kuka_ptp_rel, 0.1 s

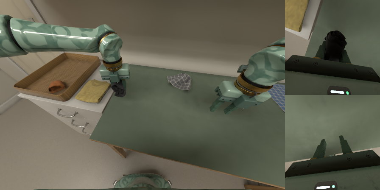R joints 106 74 -85 133 -123 117 31, 388 -301 934, -1 0 -100, -21 -98 0, 42. L joints 121 27 -109 99 -102 92 -137, 515 110 920, -1 -1 -100, 6 -100 1, 35. Torso joints 224. Base. Head 0 50. Camera 194 1 1253, 64 0 -77, 0 -100 0

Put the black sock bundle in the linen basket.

R: PTP_REL {A1 0.03, A2 -0.17, A3 0.01, A4 0.01, A5 -0.03, A6 0.09, A7 0.13}
L: PTP_REL {A1 -0.02, A2 0.13, A3 -0.01, A4 0.05, A5 0.00, A6 -0.04, A7 -0.06}
L: GRIP(35.1)
SET_base({forward 0.1, left 1.1, turn_left 0.00})
